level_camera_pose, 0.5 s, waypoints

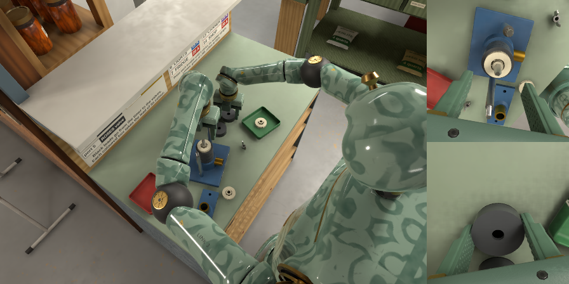R 15 928 703, 0 100 0, 96 0 -27, 57. L -73 736 489, 0 100 0, 96 0 -28, 62. Base. Camera 942, -4 85 53, 100 5 0
R504732426500600500596500473057 L482684372500600500596500472062 B500500500

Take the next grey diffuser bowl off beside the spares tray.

R504732426500600500596500473051 L482701372500600500596500473062
